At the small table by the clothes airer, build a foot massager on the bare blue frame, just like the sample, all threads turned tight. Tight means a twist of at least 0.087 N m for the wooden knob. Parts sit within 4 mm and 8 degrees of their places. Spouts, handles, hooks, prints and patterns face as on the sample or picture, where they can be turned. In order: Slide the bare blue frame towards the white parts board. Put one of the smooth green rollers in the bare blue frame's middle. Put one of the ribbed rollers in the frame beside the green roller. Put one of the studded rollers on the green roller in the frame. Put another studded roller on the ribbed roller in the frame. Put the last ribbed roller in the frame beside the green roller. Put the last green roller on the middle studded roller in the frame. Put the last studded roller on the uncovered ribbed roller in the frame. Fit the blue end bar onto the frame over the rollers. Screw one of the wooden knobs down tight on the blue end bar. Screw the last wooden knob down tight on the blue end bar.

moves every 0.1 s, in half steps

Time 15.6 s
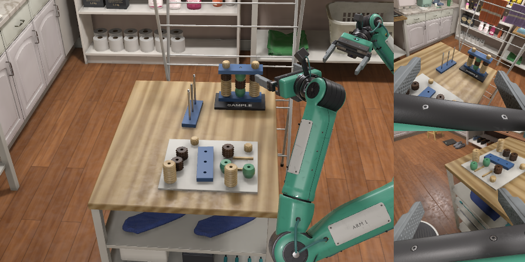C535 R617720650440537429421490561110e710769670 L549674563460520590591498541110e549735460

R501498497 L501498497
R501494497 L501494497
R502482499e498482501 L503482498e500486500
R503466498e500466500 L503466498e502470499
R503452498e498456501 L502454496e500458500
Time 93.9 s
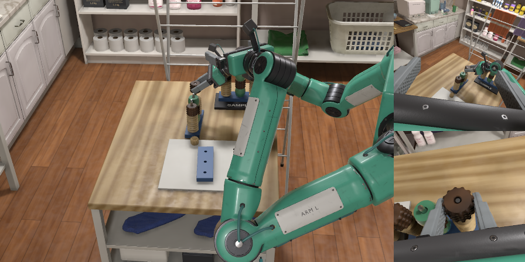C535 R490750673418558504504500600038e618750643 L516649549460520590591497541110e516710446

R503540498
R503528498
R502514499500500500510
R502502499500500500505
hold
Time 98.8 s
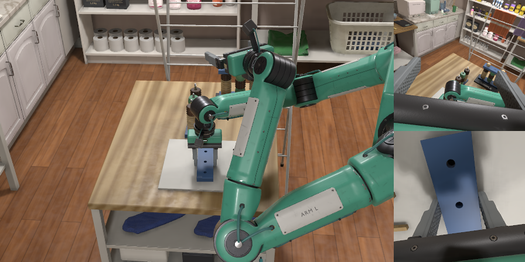C535 R499780596500600500400500503053e586732631 L516649549460520590591497541110e516710446

hold
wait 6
R502468503
R504436510500502500500
R508414525
R512408542500502500500
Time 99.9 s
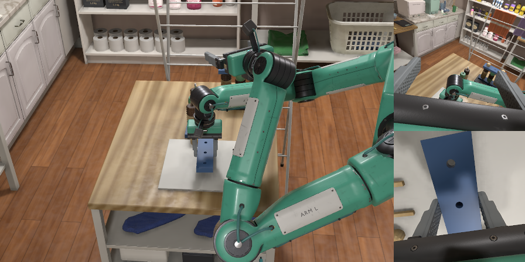C535 R500769599499600500400499504053e585728635 L516649549460520590591497541110e516710446

R514408557
R516414565500504500500e505434558
R517420574e511422568
R519428580500504500500e519422566
R521444588499504498500e526444554
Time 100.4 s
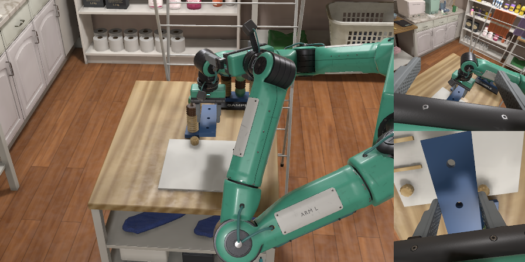C535 R503748615499600500400499506053e589711651 L516649549460520590591497541110e516710446

R521454595500506500500e530462545
R521472592500506500500
R519482585500504500500
R516492565
R512496542500502500500
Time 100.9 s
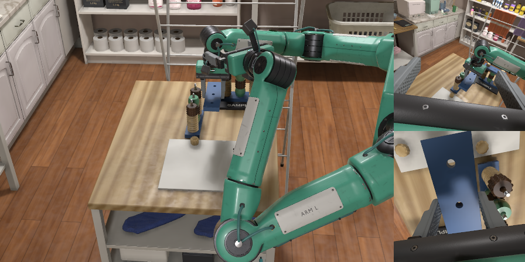C535 R508740640500600500401500511053e597704662 L516649549460520590591497541110e516710446

R507498519
hold
R502498499
hold
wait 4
R502498496
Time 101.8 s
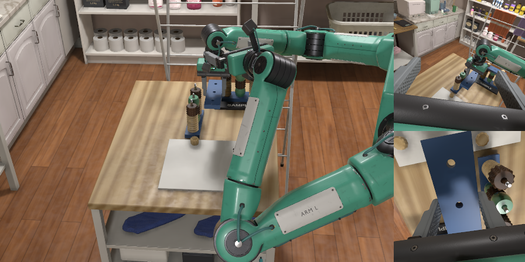C535 R509740643500600500401500511053e599704663 L516649549460520590591497541110e516710446

hold
hold
hold
R481498519
R460498538
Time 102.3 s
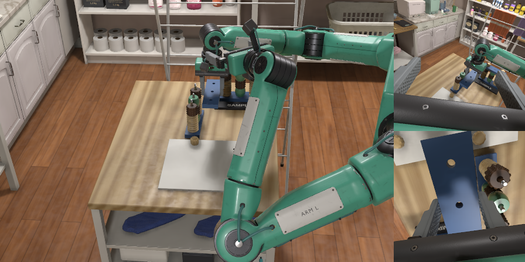C535 R506740645500600499401500511053e597704662 L516649549460520590591498541110e516710446

R446500550
R441500553
R444502551503500501500
R454502544
R473510528
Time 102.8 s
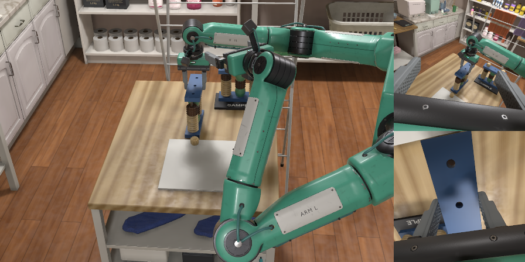C535 R491742658500600500401500511053e585697653 L516649549460520589591497541110e516710446

R490518511
R501518502
R504512500
hold
R502500499
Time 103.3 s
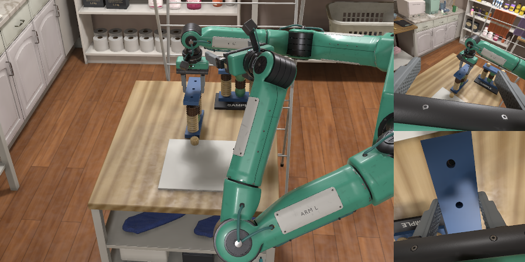C535 R491746659500600500401500511053e584698652 L516649549460520590591497541110e516710446

hold
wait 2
R503500498
R503506498
R504510500
R504510500
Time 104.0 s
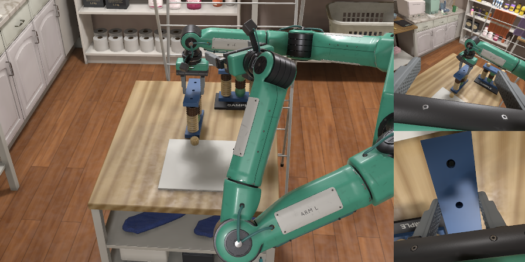C535 R490748659500600500401500511053e584698651 L516649549460520590591497541110e516710446

R504508500
R503508498
R502508499
R502504499
hold
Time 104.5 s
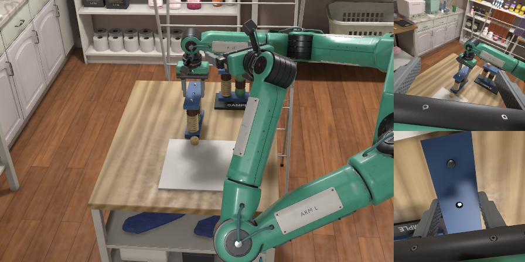C535 R490751659500600500401500511053e584700651 L516649549460520590591497541110e516710446

hold
R503498498500500500512
hold
hold
hold
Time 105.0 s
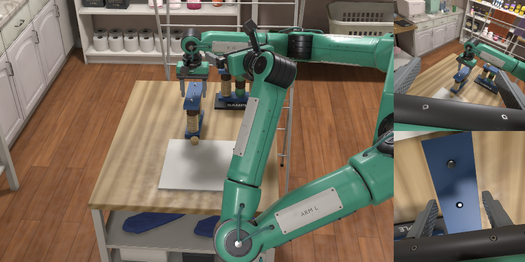C535 R491751659500600500401500511065e584700651 L516649549460520590591497541110e516710446

R503490501
R504464500
R510442494
R530438472e519496519
R552448451500500500486
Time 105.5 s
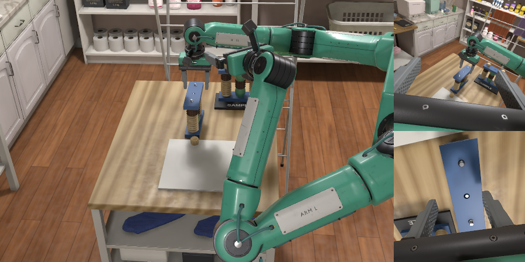C535 R495739655500600501401500511065e586697654 L516649549460520590591497541110e516710446

R569470437
R578492429
R579514426
R577530427e547522527
R577544430e545520524
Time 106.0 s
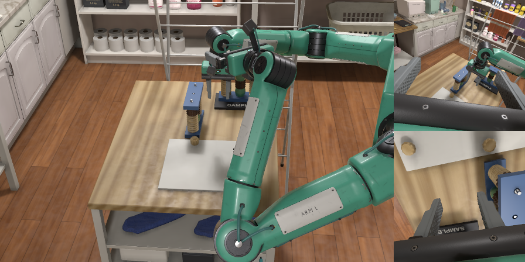C535 R515741636499600501401499511051e600704664 L516649549460520590591497541110e516710446

R575554431
R570562434
R566564439
R562564444
R553558449
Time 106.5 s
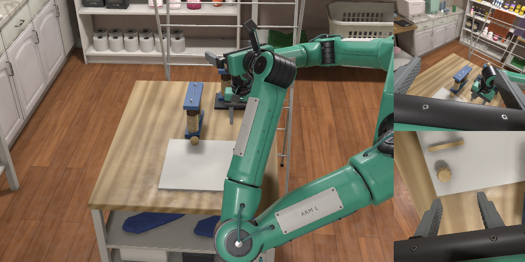C535 R532758620500600501401500511051e611713667 L516649549460520590591497541110e516710446

R541542463
R528528476
R512512488
R504502495
hold
hold
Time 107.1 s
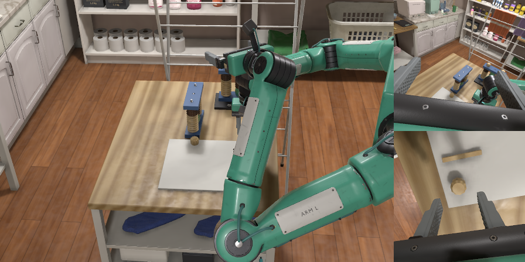C535 R537763615500600500401500512051e614717667 L516649549460520590591497541110e516710446

R504526500
R504554500
R503560498
R503552498
R503536498
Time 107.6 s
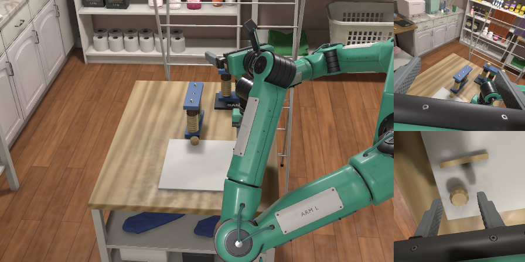C535 R537774615500600500401500511051e616721665 L516649549460520590591497541110e516710446

R503522501
R502508499
R502502499
hold
R503498501500500500467
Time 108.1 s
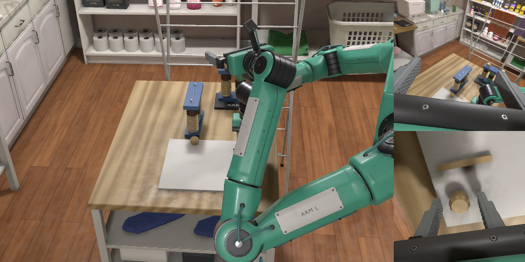C535 R537779615500600500401500511051e616723665 L516649549460520590591497541110e516710446

hold
hold
hold
hold
hold
R500472500
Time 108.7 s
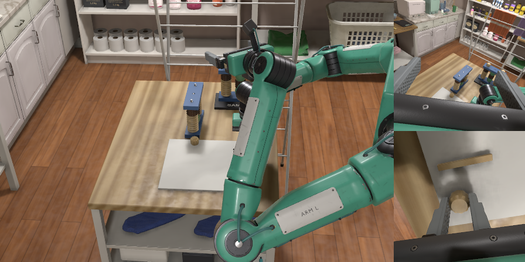C535 R537778615500600500401500511028e616723665 L516649549460520590591497541110e516710446

R497444502498494501500
R480428513500474500500
R461428524500452500500
R444434532500438500500
R437440539500428500500
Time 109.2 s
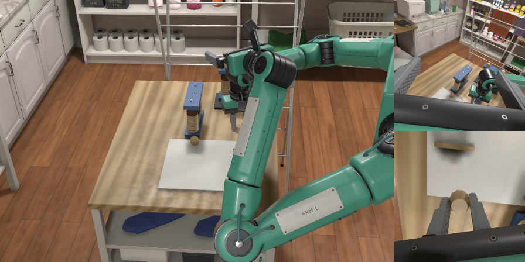C535 R529762620500600500402500480028e610713666 L516649549460520590591497541110e516710446

R435442540501424502500
R437442539501424502500
R438442540501424502500
R437444539500426500500
R440448537500430500500
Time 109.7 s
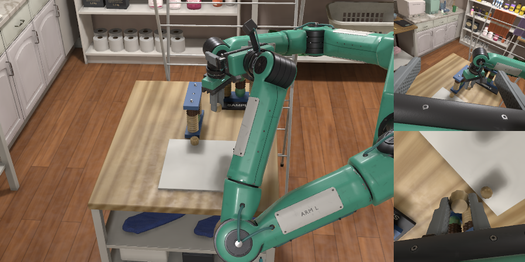C535 R511747631500600499439500421028e598700663 L516649549460520590591497541110e516710446

R449454531501438502500
R465466524501454502500
R479476515501470502500
R491486508
R499496503500496500500
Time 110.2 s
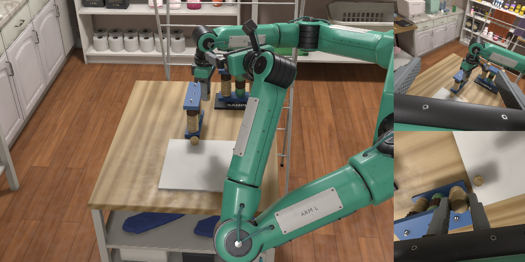C535 R502739637500600500473500404028e592694660 L516649549460520590591497541110e516710446

hold
R502498499
R498498501
R480500513
R460502527
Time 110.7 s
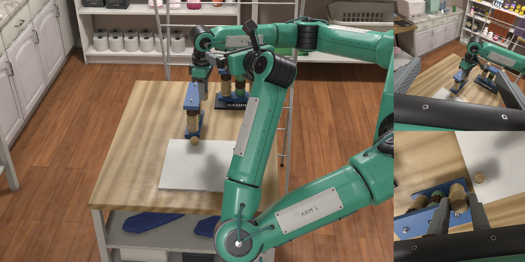C535 R498739639500600499473499404028e590693659 L516649549460520590591498541110e516710446

R447502532501500502500
R447506532
R466514521
R489520509
R499520503
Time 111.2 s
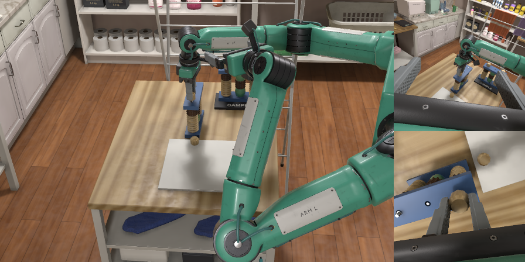C535 R489743645500600500473500404028e582692651 L516649549460520590591497541110e516710446

R503514501
hold
hold
hold
hold
R503500501500520500500
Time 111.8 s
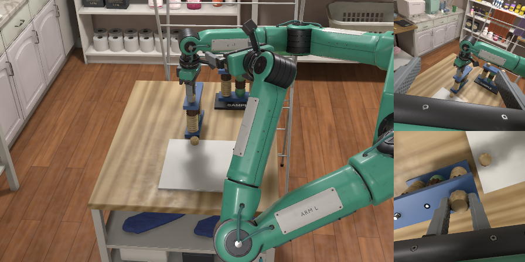C535 R489745645500600500473500404028e582693651 L516649549460520590591497541110e516710446

R503500501500556500500
R504502500500582500500
R503502498500590500500
R502502499500592500500
R502502499500592500500
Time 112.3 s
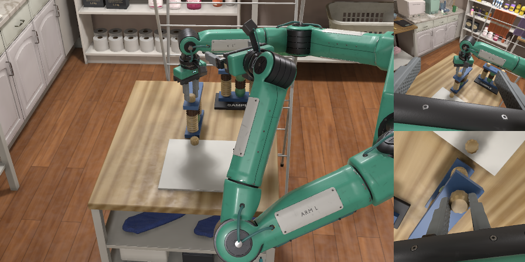C535 R489745645500600500417500445028e582694651 L516649549460520590591497541110e516710446

R503502498500592500500
R503502498500590500500
R502502499500590500500
R502502499500592500500
R503502498500592500500
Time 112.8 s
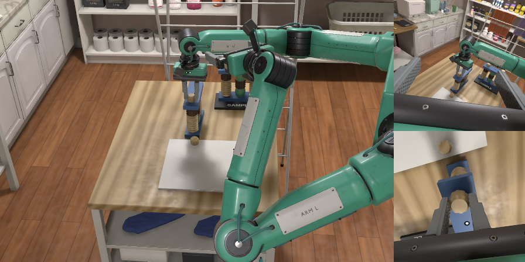C535 R489745645500600500404500528028e582695650 L516649549460520590591497541110e516710446

R502502499500592500500
R502502499500590500500
R503502498500592500500
R503500498500592500500
R502500499500592500500
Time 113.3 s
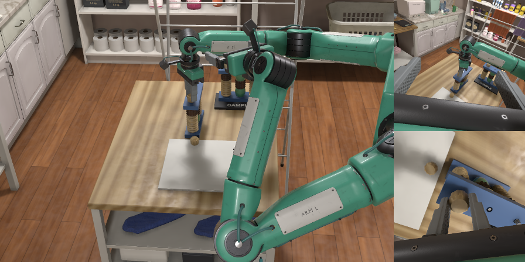C535 R489745645500600500460500591028e582697650 L516649549460520590591497541110e516710446

R502502499500590500500
R502502499500590500500
R502500499500592500500
R502500499500592500500
R502502499500592500500
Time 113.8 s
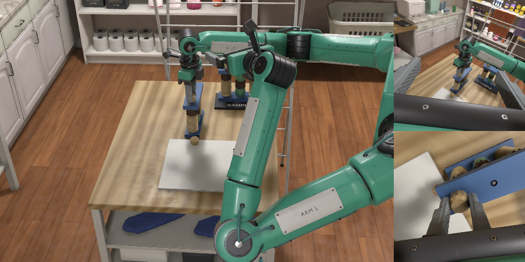C535 R489745645500600500543500590028e582698649 L516649549460520590591497541110e516710446

R502502499500592500500
R503502501498592501500
R503500501498592501500
R503500501500592500500
R502502499500590500500
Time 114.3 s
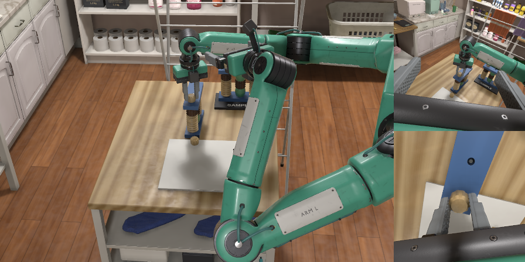C535 R489745645500600500594500533028e582700648 L516649549460520590591497541110e516710446

R502500499500590500500
R503500501500592500500
R503502501500592500500
R503502501500592500500
R504502500500592500500
